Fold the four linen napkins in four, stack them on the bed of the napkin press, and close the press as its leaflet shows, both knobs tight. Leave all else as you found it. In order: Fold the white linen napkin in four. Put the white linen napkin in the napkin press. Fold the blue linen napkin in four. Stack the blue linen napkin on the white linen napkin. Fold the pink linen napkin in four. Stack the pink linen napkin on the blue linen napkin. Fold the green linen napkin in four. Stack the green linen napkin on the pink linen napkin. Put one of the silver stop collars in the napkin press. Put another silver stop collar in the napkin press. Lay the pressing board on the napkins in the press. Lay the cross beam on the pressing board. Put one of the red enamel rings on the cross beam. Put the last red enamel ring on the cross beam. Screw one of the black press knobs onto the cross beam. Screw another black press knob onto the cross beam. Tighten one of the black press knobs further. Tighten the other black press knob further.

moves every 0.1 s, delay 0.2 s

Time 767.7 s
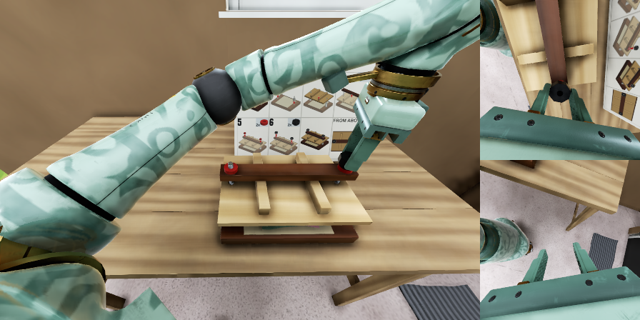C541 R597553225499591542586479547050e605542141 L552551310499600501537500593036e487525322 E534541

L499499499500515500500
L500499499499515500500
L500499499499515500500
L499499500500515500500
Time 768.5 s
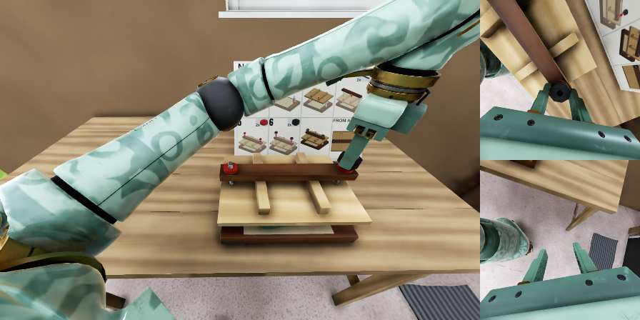C541 R597553225499591542586479547050e605542141 L552551311499600501575500566036e488528322 E534541

L499499500499513500500
L499499500500508500500
hold
hold
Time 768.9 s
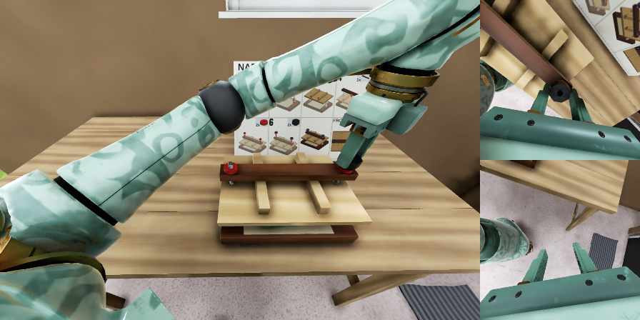C541 R597553225499591542586479547050e605542141 L552551311499600500586500551037e489529322 E534541

L499499500500500500519
hold
hold
hold
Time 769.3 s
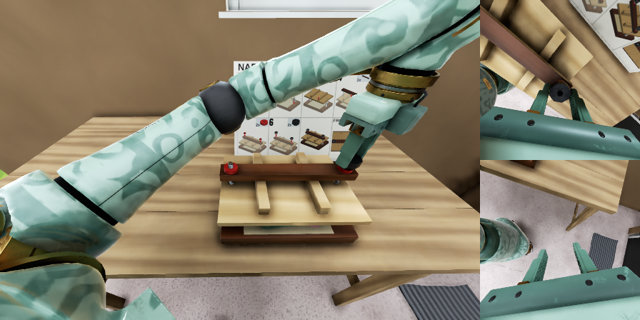C541 R597553225499591542586479547050e605542141 L552551311499600501588500548056e489529322 E534541

L500500499
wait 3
L499499499500484500500
L499499499501460500500
L500499500501446500500
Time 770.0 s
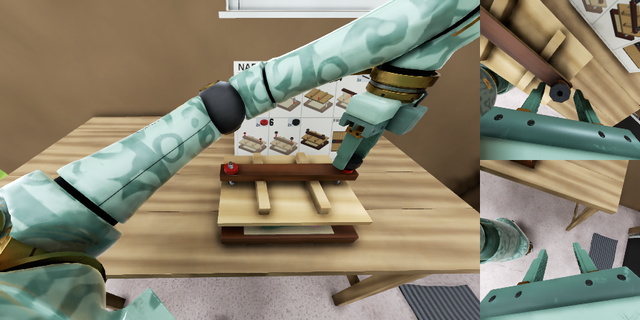C541 R597553225499591542586479547050e605542141 L552551310499600500586501552056e489528322 E534541

L500499500501443499500
L499499500501442499500
L499499500501443500500
L499499500501442500500
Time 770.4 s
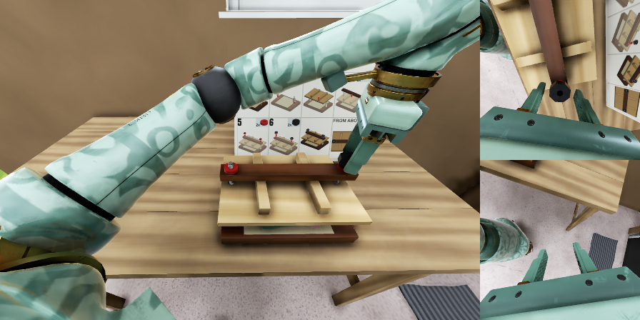C541 R597553225499591542586479547050e605542141 L552551311499600501531499595056e486523323 E534541

L500499500501442499500
L500499500501442499500
L499499499501443500500
L499499499500442500500
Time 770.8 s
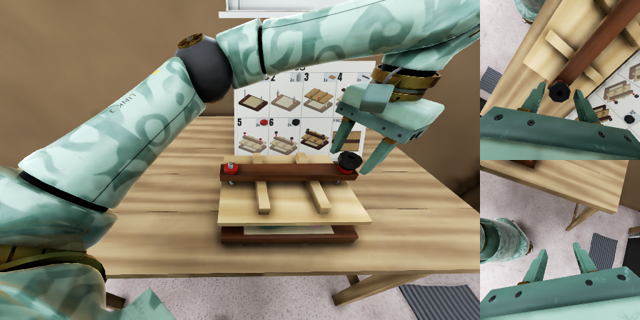C541 R597553225499591542586479547050e605542141 L553551311499600501437498577056e483510321 E534541

L499499499500442500500
L499500499501442500500
L500499499502442500500
L500499499501458500500
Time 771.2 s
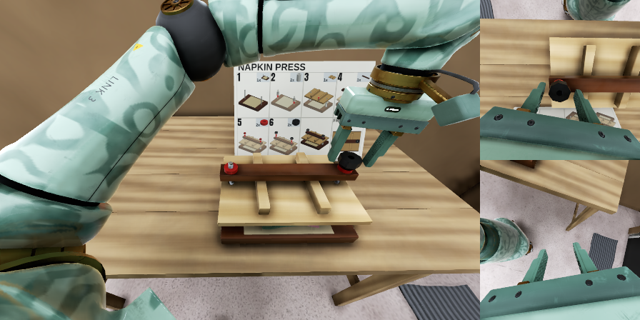C541 R597553225499591542586479547050e605542141 L552551311498600500400498498056e481501317 E534541

L500499500500482500500
hold
hold
L499499499
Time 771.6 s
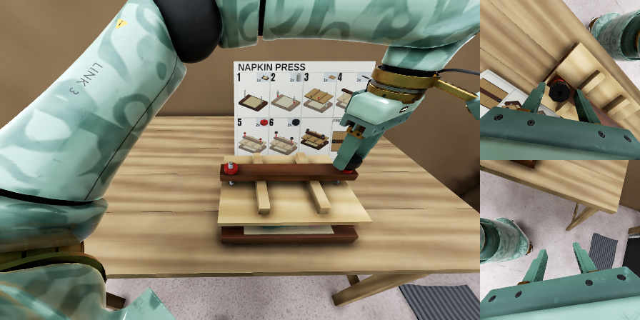C541 R597553225499591542586479547050e605542141 L553551311498600501413499450056e481498314 E534541

hold
hold
L500500500500500500497
hold
L499500499500500500497
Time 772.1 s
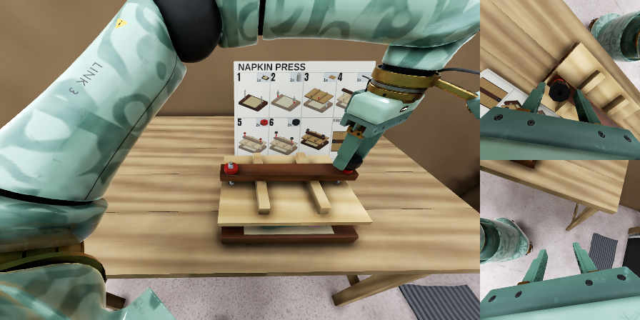C541 R597553225499591542586479547050e605542141 L552551311498600501413499451056e481498314 E534541

L499499499
L500499500500500500497
L500499500
L499500499500500500497
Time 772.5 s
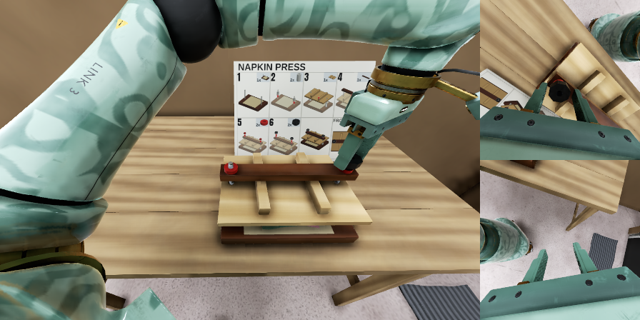C541 R597553225499591542586479547050e605542141 L552551311498600501413499451046e481498314 E534541

hold
L500499500500500500497
L500499500
L499500500500500500497
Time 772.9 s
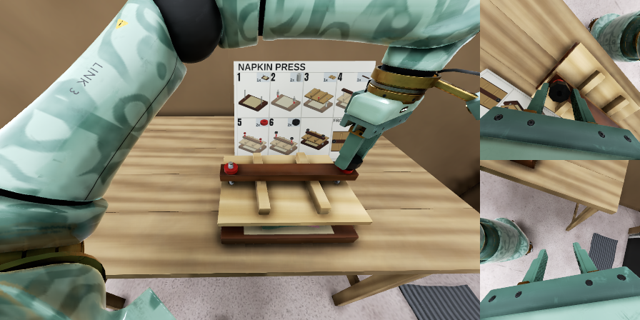C541 R597553225499591542586479547050e605542141 L552551310498600500413499451040e481498314 E534541

hold
L499499499500500500497
hold
L499499499500500500497
hold
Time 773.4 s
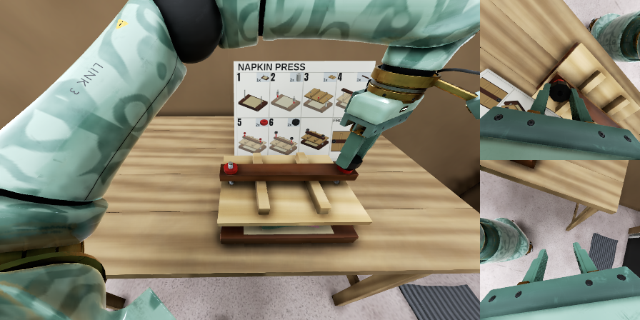C541 R597553225499591542586479547050e605542141 L553551311498600500413499451037e481498314 E534541

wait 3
L499499500500504500500
L499499499500518500500
L500499500500532500500
L500499500499538500500
L500499500499539500500
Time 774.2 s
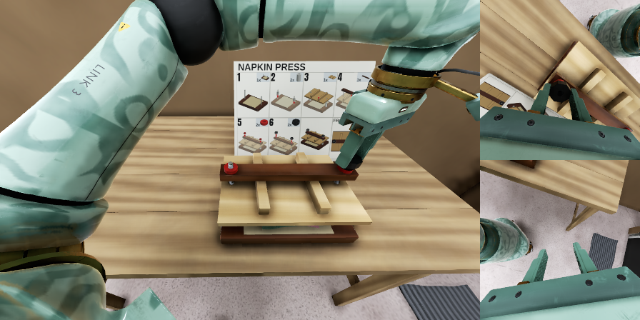C541 R597553225499591542586479547050e605542141 L553551311498600501405499468037e481501316 E534541

L499499499499539500500
L499499499499539500500
L499499499499538500500
L499499499499539500500
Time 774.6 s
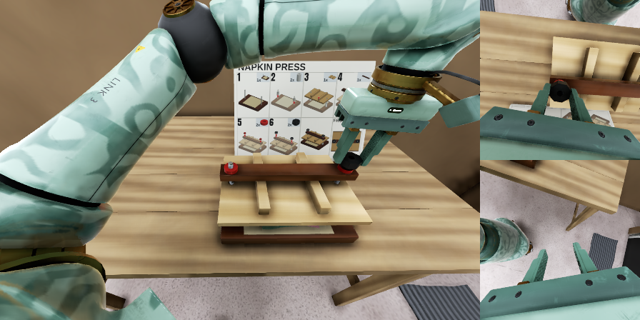C541 R597553225499591542586479547050e605542141 L552551311498600501404498527037e482508320 E534541

L499499499499539500500
L499499499499538500500
L499499499499538500500
L499499499499538500500
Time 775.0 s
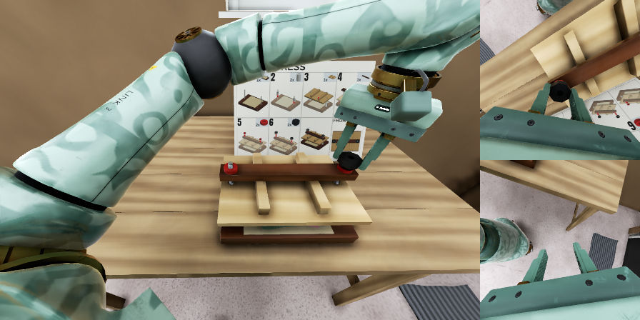C541 R597553225499591542586479547050e605542141 L552551310499600501437498577037e484514322 E534541

L499499499499539500500
L499499499499539500500
L499499499499538500500
L499499500499538500500
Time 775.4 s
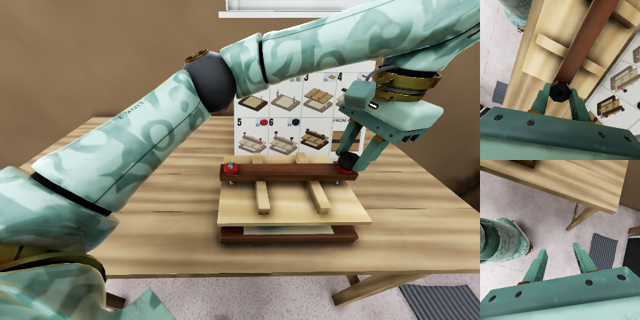C541 R597553225499591542586479547050e605542141 L552551310499600502491498600037e485521323 E534541

L499499500498538500500
L499499500499539500500
L499499500499538500500
L499499500499538500500
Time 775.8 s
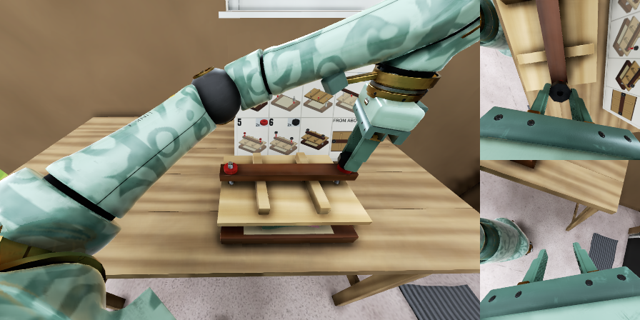C541 R597553225499591542586479547050e605542141 L552551311499600501549499587037e487526323 E534541

L499499500499535500500
L499499500499520500500
L499499500500506500500
hold
